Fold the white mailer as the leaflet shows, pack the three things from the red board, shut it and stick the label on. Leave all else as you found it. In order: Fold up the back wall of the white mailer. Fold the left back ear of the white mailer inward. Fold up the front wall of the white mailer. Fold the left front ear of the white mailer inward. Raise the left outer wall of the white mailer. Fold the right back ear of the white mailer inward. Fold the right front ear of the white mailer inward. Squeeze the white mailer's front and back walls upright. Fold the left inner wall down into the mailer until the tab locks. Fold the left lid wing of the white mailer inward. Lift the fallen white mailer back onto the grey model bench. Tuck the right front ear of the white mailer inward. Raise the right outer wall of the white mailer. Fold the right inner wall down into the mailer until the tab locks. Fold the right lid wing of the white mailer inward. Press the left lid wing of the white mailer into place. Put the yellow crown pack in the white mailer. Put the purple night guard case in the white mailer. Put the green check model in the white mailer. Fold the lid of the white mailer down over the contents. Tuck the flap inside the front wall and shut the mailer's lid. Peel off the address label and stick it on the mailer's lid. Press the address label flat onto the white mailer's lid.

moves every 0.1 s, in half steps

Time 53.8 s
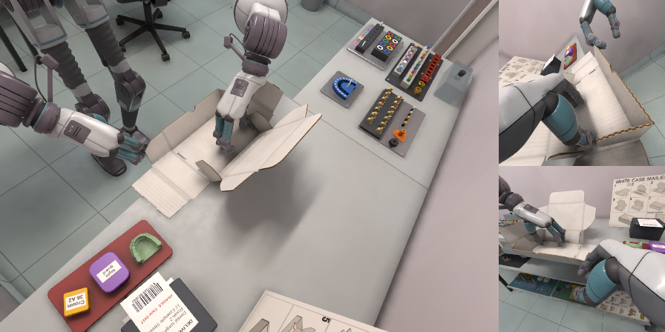C558 R456655353539582543580493441030t522533653i530583655m506583655e324653402 L517657369517598487548503587070t521487653i530397655m506397654e517613508

R563470459e567502445
R561476476e563502459
R557482499
R549486514t500502500i500499500m500498500
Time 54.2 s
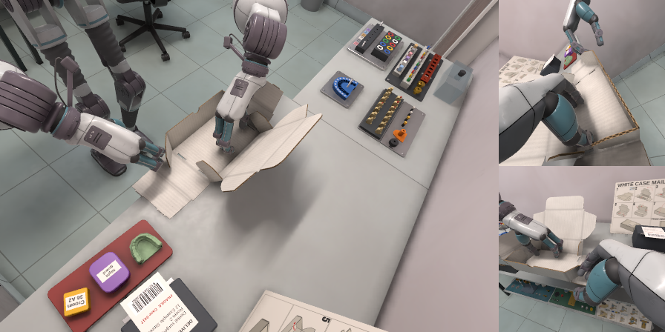C558 R467650347538582543581493441029t522533653i530582655m506583655e337654393 L517657368517598487548503587071t521488653i530397655m506397654e517613508

R542494524t500504499i500497499m500498499
R535498528t500508499i500494499m500497499
R528502529t501515496i500491497m500495498
R520506530t501515496i500491498m500495499
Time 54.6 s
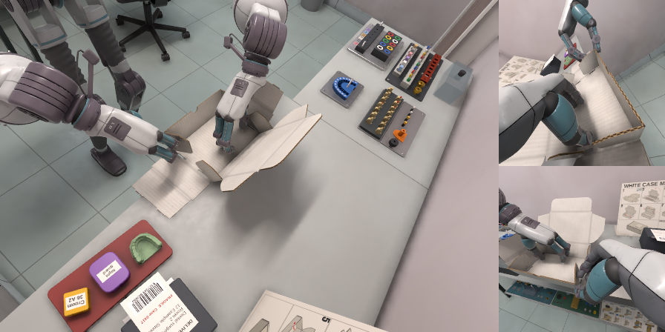C558 R476648353538582543580493441016t522541652i529576653m506580654e343655394 L517657368517598487548503587070t521488653i530397655m506397654e517613508

R515508529t502518494i500489497m500493498
R511510525t504516495i500489497m500494498
R509512519t504509498m500496499
R506512513t503508498m500497500 Lt506494500
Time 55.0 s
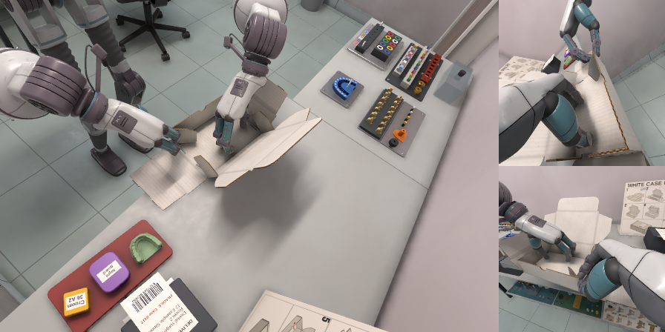C558 R477649358539582543580493441000t521553648i529568651m506572651e343656397 L517657369517598487549503587073t521490653i530397655m506397654e517613508

R505510509t503509497i500493498m500497500
R501506504 Lt506493500
R495504507t502501500i500499500m500502501
R490504506t501489503i500508502m500509502
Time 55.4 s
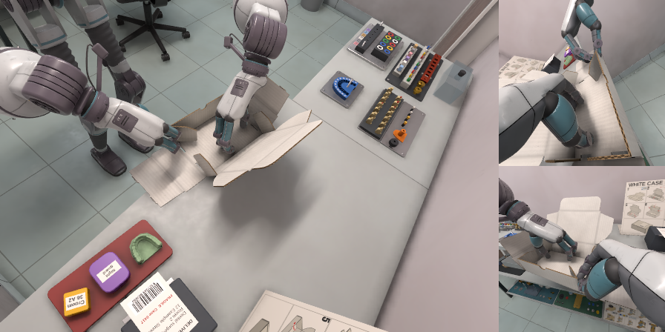C558 R477649359539582543580493441000t521554649i530568652m506570652e342656398 L517657369517598487548503587073t521490653i530397655m506397654e517613508

R493500495t501480505i500515503m500513503 Lt506492501
R501498483t501479504i500515502
R503496473t501484502i500511501 Lt506492501
R498496470t500495500e505496485
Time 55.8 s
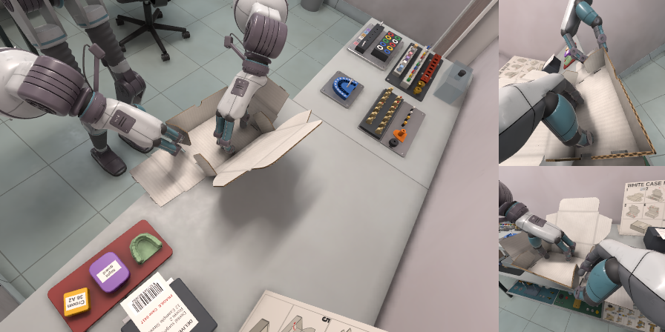C558 R476649357538582543580493441031t522532653i530584654m506583655e342656396 L517657369517598487548503587072t521489653i530397655m506397654e517613508

R493496467i500501500e501496486
R488498468t500502500i500498500 Lt505491500
R484502472
R481502474
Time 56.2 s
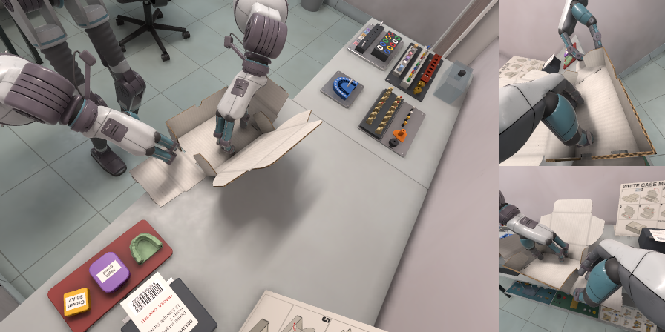C558 R474648351538582543581493441031t522532653i530584655m506583655e341654393 L517657369517598487548503587071t521488653i530397655m506397654e517613508

R477496470
R477492464 Lt505491500
R485494476
hold
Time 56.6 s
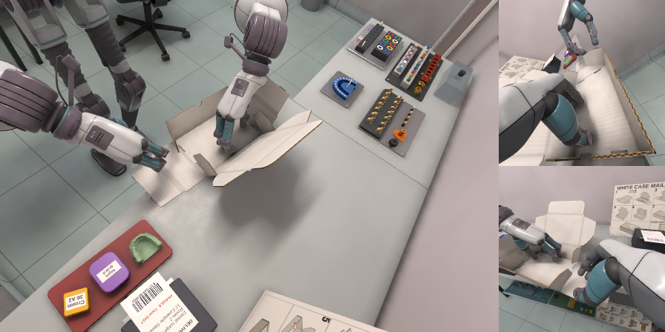C558 R469646345538582543580493441030t522532653i530584655m506583655e338653390 L517657369517598487548503588071t521488653i530397655m506397654e517613508

R502502499 Lt505490500
hold
hold
hold
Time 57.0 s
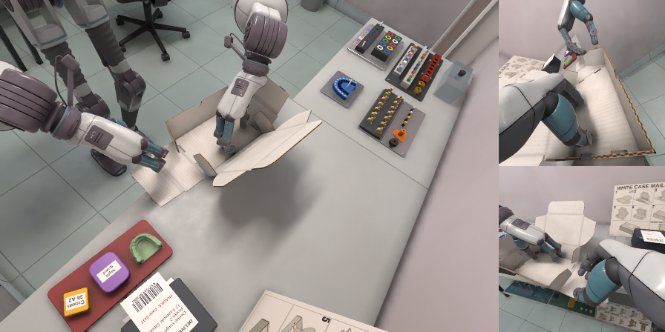C558 R469646345538582543580493441030t522532653i530584655m506583655e338653390 L517657369517598487548503588071t521488653i530397655m506397654e517613508

R499508520500506500500
R495512544500514500500
R494514555500518500500 Lt505489499
R497510552500516500500
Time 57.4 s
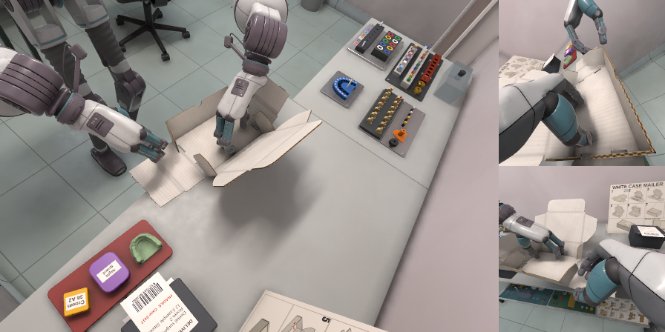C558 R468648352542582539575493435030t522533653i530584655m506583655e336655399 L517657369517598488548503588071t521488653i530397655m506397654e517613508

R514504538500510500500
R530500522t500501500i500499500m500498500e531512521 Lt505490500
R538498517t500502500m500499500e539508509
R537500521t500507499i500496499m500497499
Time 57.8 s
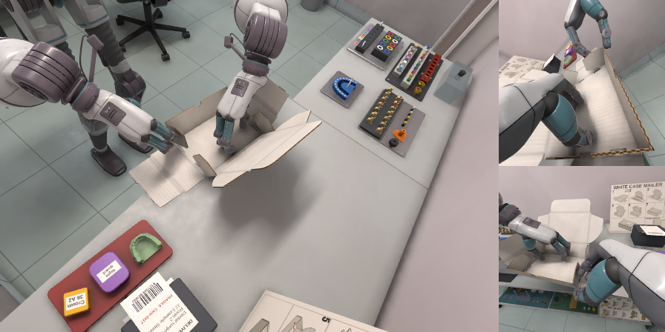C558 R474648359544582537572493431028t522534653i530582654m506582655e340658406 L517657369517598488548503588070t522487653i530397655m506397654e517613508

R531504526t501515496i500491498m500495498 Lt505491500
R522508526t501516496i500490498m500494498
R517508525t503519494i500488496m500494498
R513508521t502511497i500492498 Lt505491501
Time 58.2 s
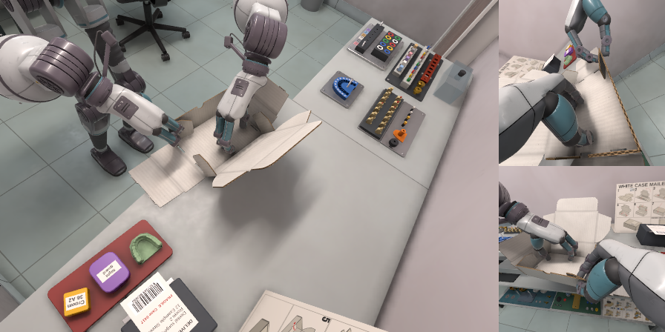C558 R478649365544582537572493431003t522550649i529572652m506575652e344659409 L517657369517598487548503588070t522487653i530397655m506397654e517613508

R509508516t502508497i500493497 L497518497
R506508513t502508497i500493497m500498499
Ri500493498
Rt502512497i500490498m500496500
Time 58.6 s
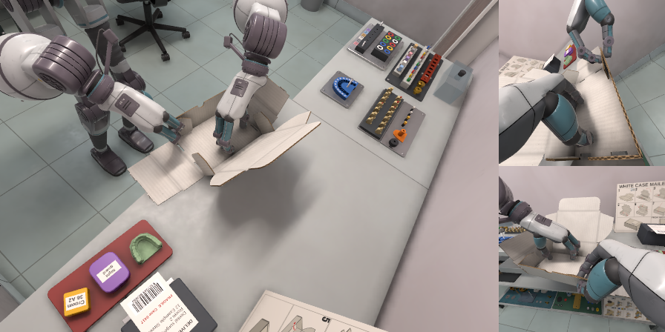C558 R478649367544582537572492431002t521550649i529571652m506573651e344659411 L517657369517598488548503587071t521488654i530397655m506397654e517613508

Rm500496500 Lt505489500
Rt502513496i500489497m500495500
R507508505t502511496i500491497m500497499
R499508508t501504498i500497499m500499499
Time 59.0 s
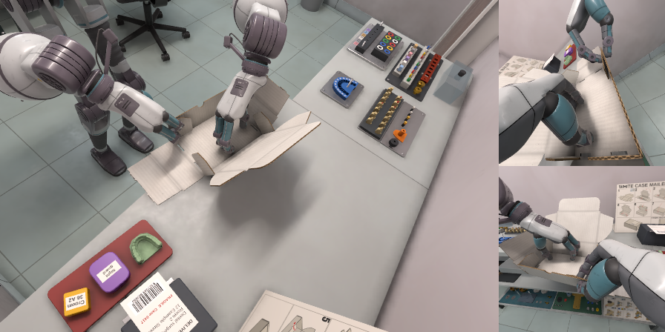C558 R478649366544582537572492431001t521549650i529570652m506571652e344659411 L517657369517598488548503588071t521488654i530397655m506397654e517613508

R494506511t500500499i500501500m500501500
R496502501m500502500 Lt505489499
R500498484t501500500i500502500
R501496473i500502500m500501500
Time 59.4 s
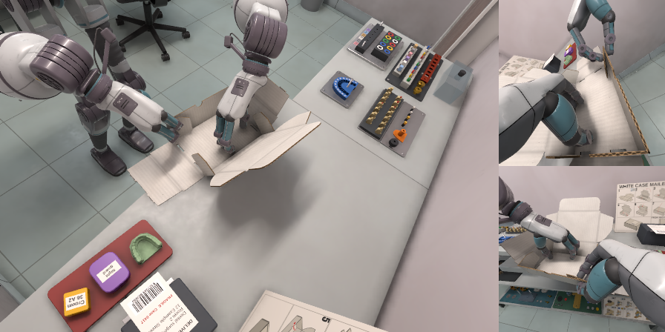C558 R477649366544582537572493431006t521546650i529573653m506573652e343659410 L517657369517598488548503588068t521485653i530397655m506397654e517613508

R495496467t501498500i500503500m500503500
R488496468t500493501i500507501m500507501
R484496469t500488502i500510501m500508501 Lt505494500
R481500474t500487502i500511501m500506501
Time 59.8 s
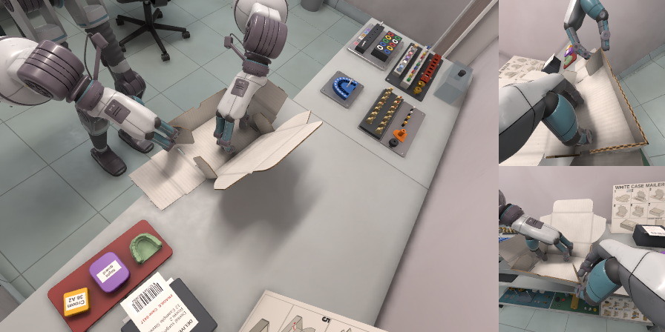C558 R474648360544582538572493431024t521537652i530582654m506581653e341658406 L517657369517598487548503587067t521484653i530397655m506397654e517613508

R478502477t500493502i500505501m500503501 Lt505495501
R473498475t500498501i500500501m500502501
R472494471i500497501 Lt505496501
R483494477i500497500
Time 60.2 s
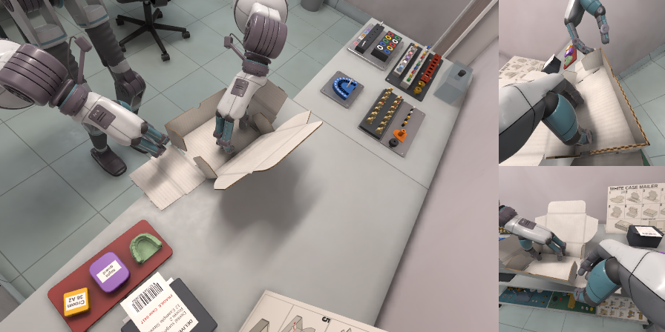C558 R468647355544582537572493431031t521533653i530584655m506583654e337657403 L517657369517598487548503587068t521485653i530397655m506397654e517613508

R495500491 Lt505496500
R502502499 Lt505496500
R502502499 Lt505497500
Ri500501500
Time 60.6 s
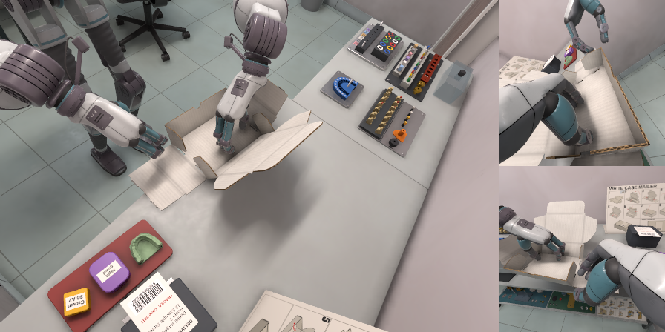C558 R468647354544582537572493431030t521533653i530583655m506583654e336656402 L517657369517598487548503587068t521485653i530397655m506397654e517613508

Rt500491502i500513501m500505501
Rt500470501i501536497m500521500 Lt505498500
Rt500442491i500555488m500547494 Lt505498501
Rt499440481i500556479m500560483 Lt505498501
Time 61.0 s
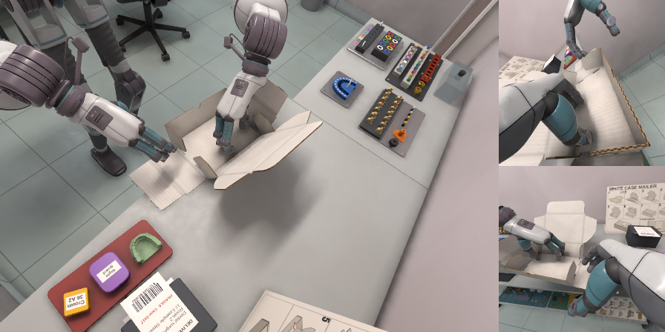C558 R468646354544582537572493431115t521489652i530630648m506619652e336656402 L517657368517598487548503587069t521486653i530397655m506397654e517613508

Rt499457479m500549480 Lt505499501
Rt500478483i500519488
Ri500509493m500513491
Rt501497496 Lt505499500
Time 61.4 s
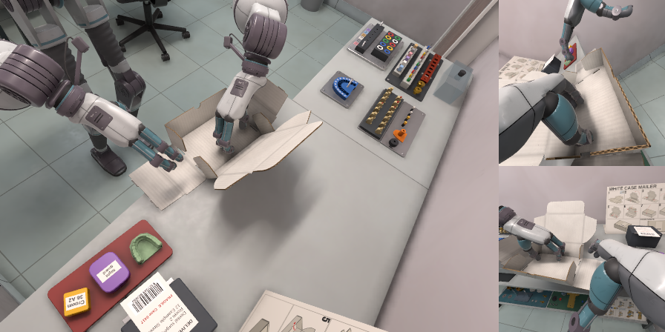C558 R468647354544582537572493431119t521456631i530659631m505658633e336656402 L517657368517598487548503587069t521486653i530397655m506397654e517613508

Rt501499498i500502498
R505502496503500500500t501506504i500499501m500499501 Lt505500500
R525514468513498494500t500509509i500495505m500495505e526502488
R550532433528494486500t500512510i500492508m500492508e554500467
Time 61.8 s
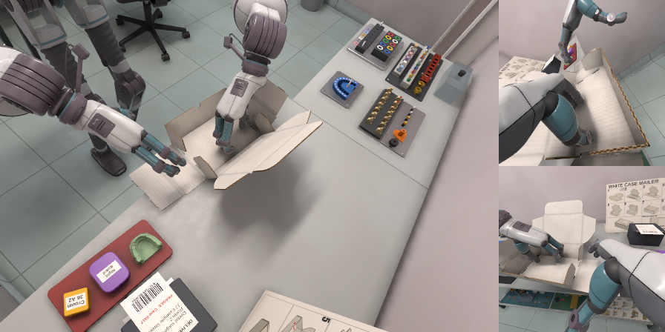C558 R471648350546578543573495432119t521463637i530657634m505656635e338656401 L517657369517598487549503587069t521486653i530397655m506397654e517613508

R569540414536490480500t500511508i500490509m500490509e570496450 Lt506501501
R574536415536486477500t500509506i500489509m500489509e579490445
R578526425530482474500i500494504m500495504e589488447
R578514438523480472500i500495504m500495504e594484450
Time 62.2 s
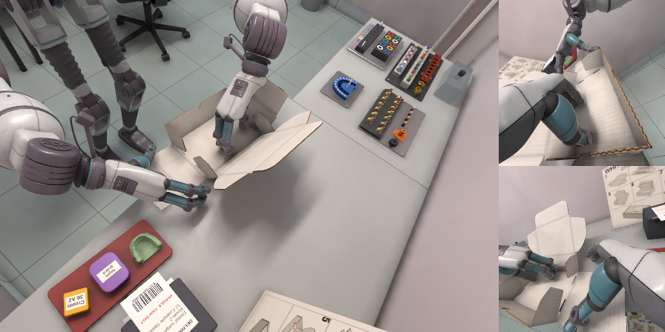C558 R485653336550559564580499439119t521473644i530646643m505646645e355654389 L517657368517598487548503587070t521487653i530397655m506397654e517613508

R557508462514486480500t500497499i500498501m500499500
R525504483t500490494i500501500m500499500
R510508502504496499500t500495497i500499502m500499501 Lt505501500
R510510512510490502500t500502500
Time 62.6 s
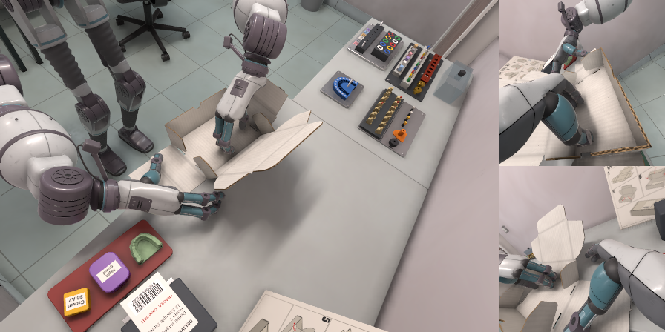C558 R493654333548548573585496447119t522468641i530645645m505644646e365652385 L517657368517598487548503587070t521487653i530397655m506397654e517613508

R524508522508482503500t500504501i500497501
R530504529504478502500t500504502
R515504532503482495500t500504502i500496502m500497501
R486502530508488488500t500499500i500501500m501500500
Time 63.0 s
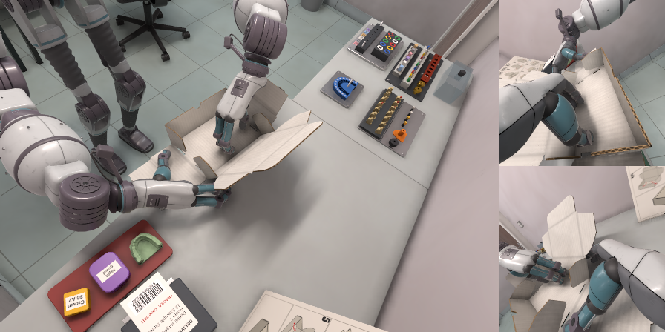C558 R496655339539544581591497458119t521473644i530641646m506642647e370651382 L517657368517598487548503587070t522487653i530397655m506397654e517613508

R468504533510496481500t500500501m500501500
R466502537510502475500 Lt505502501
R474508538508508475500
R485510534503516479500e470526573
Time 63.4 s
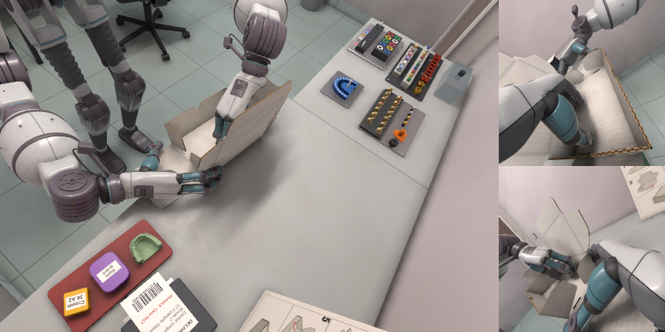C558 R490655347548533582588484455119t521473645i530644645m506644647e365656393 L517657368517598487549503587070t521487653i530397655m506397654e517613508

R496512530501522483500e457520563
R505510527501526489500i501498501e452516552
R511508525500528494500e451512545
R514504522502528499500i501496502e451506535
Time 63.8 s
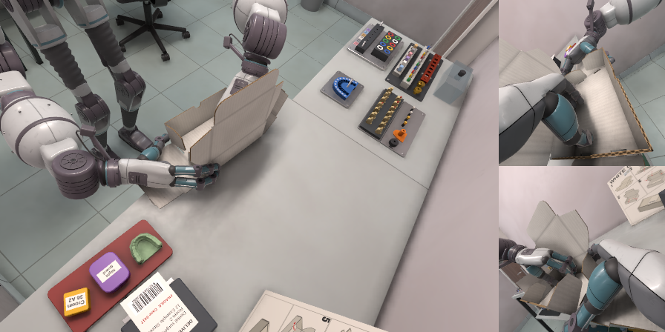C558 R491656351565529571576478439119t522473645i530645644m506644647e356659405 L516657368517598487549503587071t521489654i530397655m506398654e517613508

R514498517502518506500e452496502 Lt506501500
R512494508506508510500i500496502e466492479
R511488504507504515500t500501500i500496502e480492470 Lt506499500
R511486501507502518500i500495502 Lt506498500m500498501
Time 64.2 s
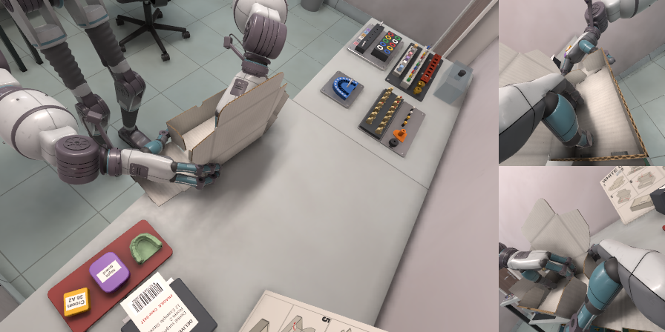C558 R492654352567532567574486434119t519472644i530644645m506644647e348658402 L517657368517598487549503587072t521490653i530397655m506398654e517613508

R507484496503500519500t503502500
R504486489499500517500i500497501m500498501 Lt506497501
R501492489496500511500t502500500i501501500m500494503
Rm500491505 Lt506497501
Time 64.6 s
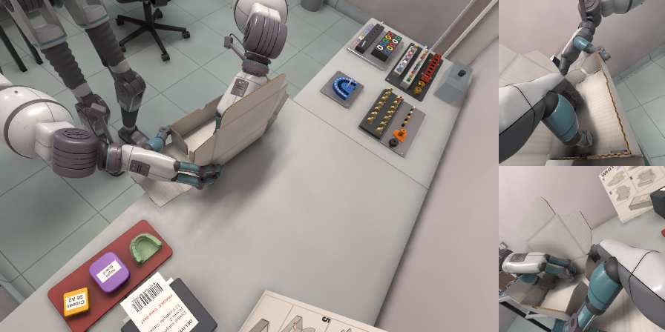C558 R492652351563539567574495433119t522473644i530642646m506640649e347656395 L517657368517598487548503587072t521488653i529397655m506396655e517613508

Rm500490506
Rt500502501i500499501m500497502 Lm500501499
Rt500511504i500492503m500500498
Rt500521507i500486505m500497498 Lt506497500
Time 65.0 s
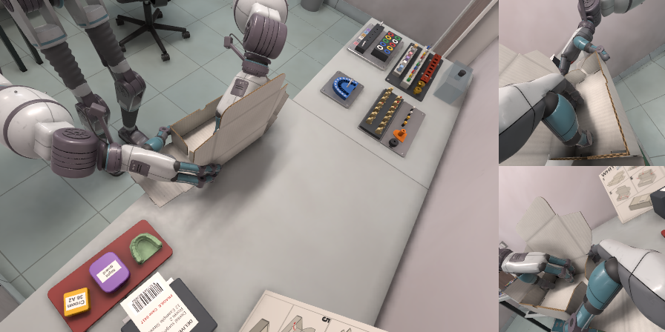C558 R492652351563539567574494433119t521477646i530638648m506634651e346656395 L517657368517598487548503587071t521488653i529397655m506397654e517613508

Rt500524507i500484505m500495500
Lt506496500
R504502499t501520505i499489504m500494502
Lm499499501
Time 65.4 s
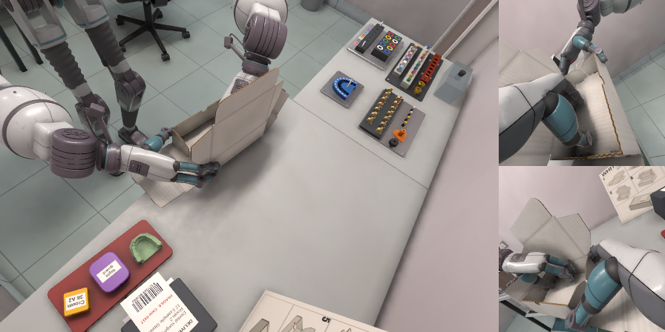C558 R492652351562539568575495434119t521483649i530634649m506632652e346656395 L517657368517598487549503587071t521488653i529397655m506397654e517613508

Rt501520504i500488504m500493502
R506504500500502500500i500487504 Lt506495501
hold
Lt507495501m500499500
hold
Lt507495500
L500518500
L500506500t507494500m500499499
L499494498
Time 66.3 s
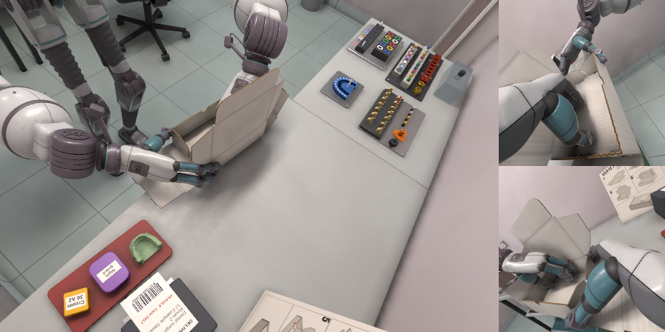C558 R492652351562539568575495434119t521484649i530635649m506632652e346656394 L517656369517598487549503587069t524486653i529397655m506396654e517613508

R507502496500500500500 L500490497497496503500
R508502491500496500500t500517503i499486504m500491501 L502492496497492503500t499500500m500501500
R511502482500490500500 L502498493498488501500t495504500
R514502477500486500500 L499502490498484501500t495504500
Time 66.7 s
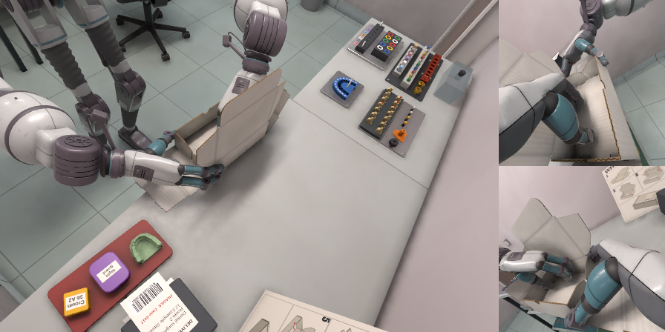C558 R494652349559539571578494438119t522484649i530635649m506632652e349655391 L517655368517598487543505590068t524485653i529397655m506397654e517614508

R513502478500486500500 L499502490498486501500t496503500
R510502484500490500500 L500502494500490500500
R503500492500494500500 L502502499499494498500
R500500497
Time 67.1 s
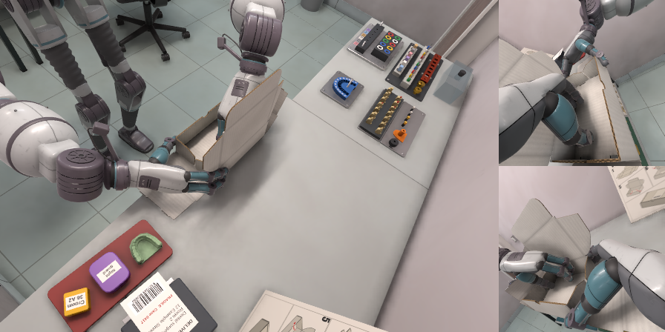C558 R496652346554539575582494444119t522484649i530635649m506632652e353653385 L517655366517598487537505593070t521487653i529397655m506397654e516615508

L500502500
R500502500
hold
hold
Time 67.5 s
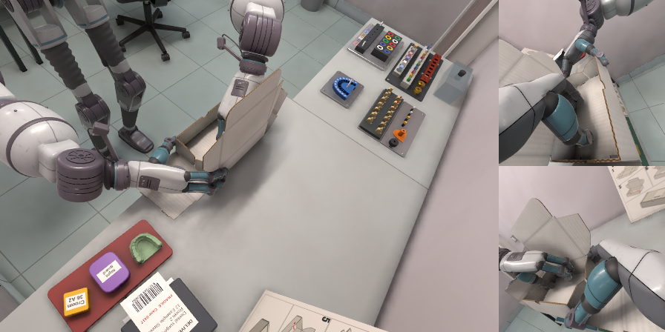C558 R496652346554539575582494443119t522484649i530635649m506632652e353653385 L517655366518598487537505593070t521487653i529397655m506397654e516615508

hold
R498502501 L497502503
hold
Rt499516503m500491502
L500500500
hold
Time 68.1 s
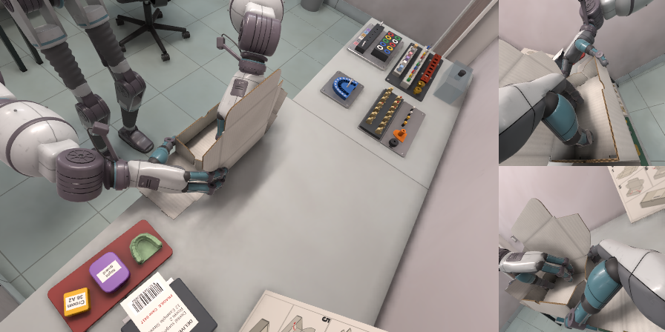C558 R496652346554539575582494443119t522484649i530634649m506632652e353653385 L517655366518598487537505593070t521487653i529397655m506397654e516615508

Le495506497
Le477528491
Le459548486
Le450556482
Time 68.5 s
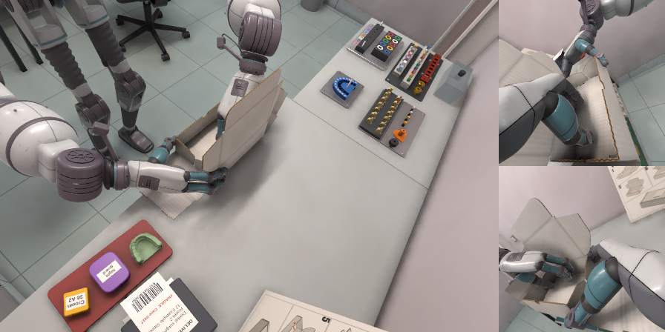C558 R496652346554539575582494443119t522484649i530635649m506632652e353653385 L517655366517598487537506593070t521487653i529397655m506397654e511621507

Le448554479
Rt498515503 L500502500502500499500e444552475
Le441548471
Le452536478
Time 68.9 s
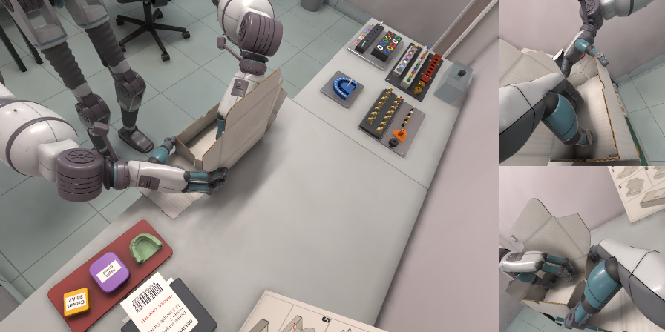C558 R496652346554539575582494443119t522483649i530634649m506632652e353653385 L517655366517598487537505593070t521487653i529397655m506397654e500632502

hold
hold
L499498498509500495500
L497490497516500491500
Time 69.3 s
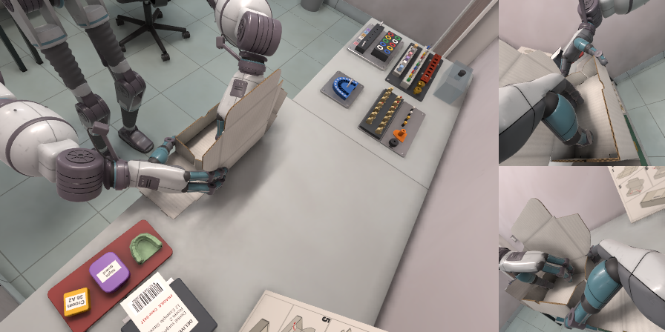C558 R496652346554539575582494443119t522483650i530634649m506632652e353652385 L517655367519598490537503593070t521487653i529397655m506397654e497633500

L498468494513500494500
L497448500504498499500t500499500i500502500m500501500
L486432517491494502500t500495500i500505500m500505500
Rt497515502m500490502 L476422536481490503500t500492500i500508500m500508500
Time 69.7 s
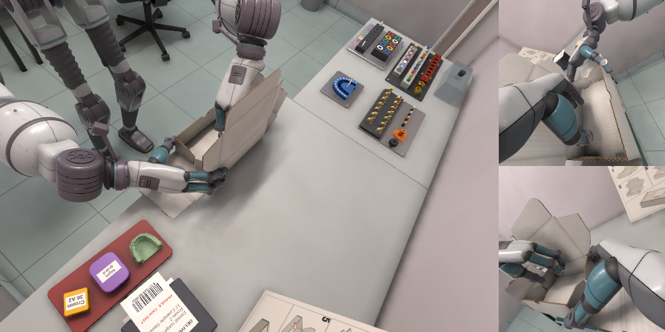C558 R496652346554539575582494443119t522483650i530634649m506632652e353652385 L515643368521597492534501594064t521484653i529400655m506400654e500630498

L468420546477486504500t500489500i500510500m500510500
R501502502 L476422539477486504500t500489500i500511500m500511500e484524543
L516450500t500490500i500511500m500511500e497504503
L561480458496498501500t500490500i500511500m500511500
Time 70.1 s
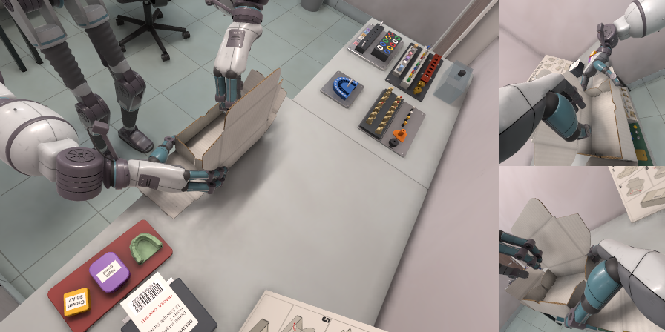C558 R495652346554539575582494443119t522484650i530635649m506632653e353653385 L513630373520596481527513595040t522473654i529413655m506412654e498633505

L584494433t500490500i500510500m500511500
L586502431t500490500i500506500m500505500
L583506437t500496500i500505500m500504500
L572506449i500501500m500499501
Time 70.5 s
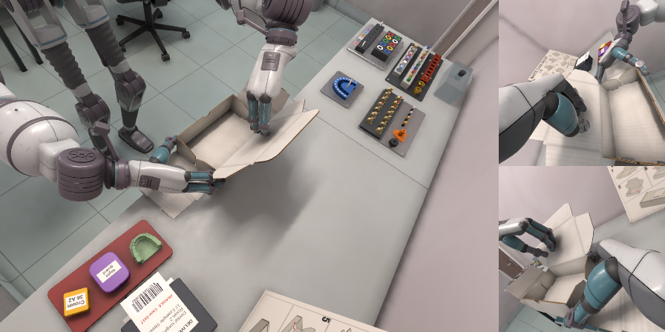C558 R496652346555539574582495443119t524484650i530635649m506632653e353652385 L532630358519596481527513595018t522462654i529423655m506425653e504625492

L515496490t500496499i500505499m500501501
R497502500500498500500 L460482537t501490497i500507498m500501500
R497502503t494514502i500486504m500489502 L447480570t501488497i500508498m500503500
L464486584t499502501i500497501m499499501
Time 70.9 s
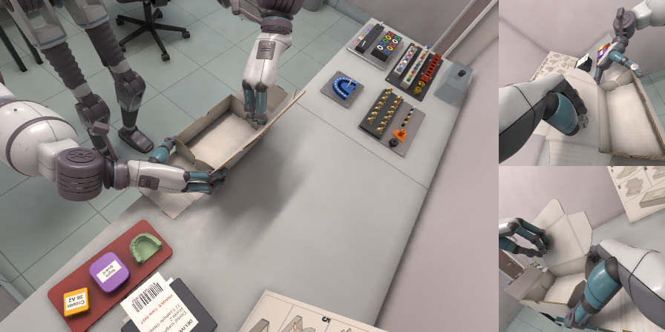C558 R495652346554539574582495443119t522484649i530635649m507632653e353653385 L527627366521596480527514595004t523452651i529430653m506426654e504626496

L475490587
L478490588
L476490589m500499500e493516575
L482490589498500501500t500502500m500499500
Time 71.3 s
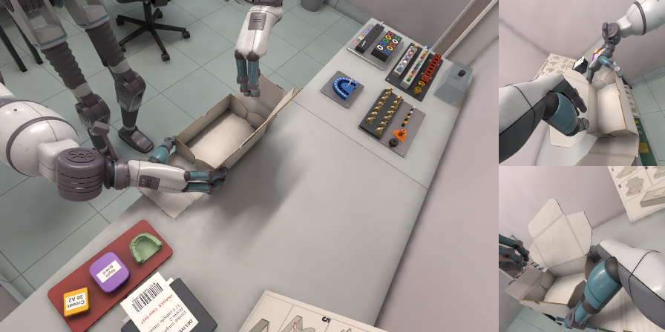C558 R496652346554539575582495443119t522484649i531634649m507632653e353652385 L523624382521596480527514595015t521459653i529424655m505424654e503630512

L511492596487494500500t500505500i500496500m500496500
L546492603475490498500t500508500i500493500m500492500
L560502604468488496500t500510500i500490500m500490500
L559514599466486495500t500508500i500492500m500492500e432526630
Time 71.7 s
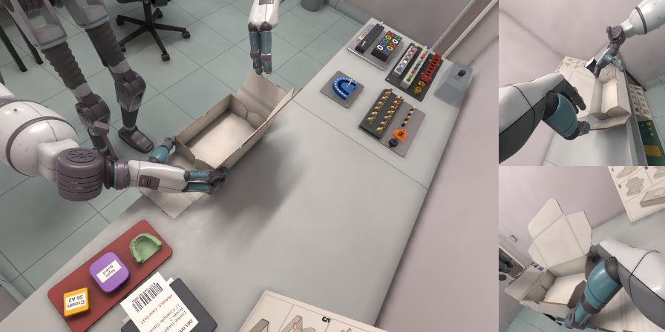C558 R496652346554539575582495443119t522484649i531634649m507632653e353653385 L530623402524591467522529593030t521467653i529417655m505417654e497634537

Rt497514502 L549532587468486493500e419530614
L540548574471486491500e414528600
L528564557475486487500e412528581
L515574539478486484500e409528560
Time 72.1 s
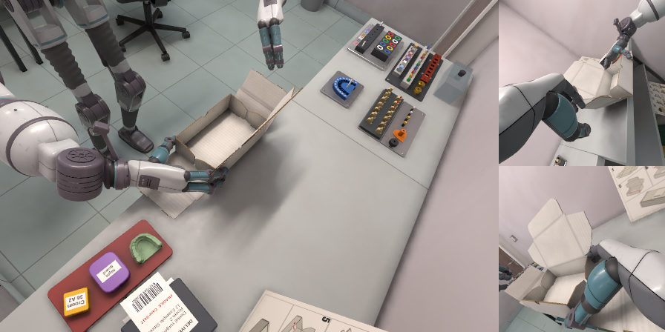C558 R496652346554539575582495443119t522484649i531634649m507632653e353653385 L540633418535579450514548586039t521472653i529413655m505412654e480639558

L496586517482488482500e405536534
L483586499486488481500
L484558493494492487500
hold
